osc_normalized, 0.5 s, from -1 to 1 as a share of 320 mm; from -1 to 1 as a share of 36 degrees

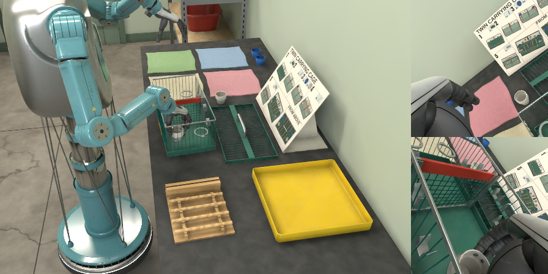R 358 -193 900, -7 -2 -100, 92 38 -7, 44, tips 16 15 124, 21 75 126, 4 74 125. L 447 160 1126, 0 0 -100, -100 0 0, 96, tips 15 12 123, 21 -106 124, 4 -106 125. Base. Camera 28 -1470 1855, 26 75 -60, 94 -33 -1

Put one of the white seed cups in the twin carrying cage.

[0.001, 0.000, -0.012, 0.000, 0.000, 0.000, 0.06, -0.002, -0.042, 0.004, 0.000, 0.029, 0.004, 0.000, 0.016, 0.003, 0.000, 0.000, 0.000, 0.000, 0.000, 0.000, -1.00, 0.000, 0.000, 0.000, 0.000, 0.000, 0.000, 0.000, 0.000, 0.000, 0.000, 0.000, 0.000]
